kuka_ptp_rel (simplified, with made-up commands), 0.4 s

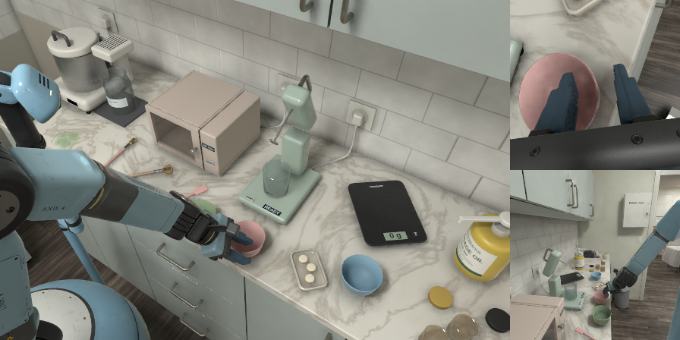R joints -53 11 38 139 83 -30 140, 262 503 60, 40 51 -76, 64 -75 -17, 40. Camera 665 149 927, -49 47 -73, 70 72 0

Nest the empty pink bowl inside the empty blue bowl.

PTP_REL {A1 -0.05, A2 0.01, A3 0.04, A4 0.04, A5 -0.04, A6 -0.05, A7 0.10}
GRIP(0.2)
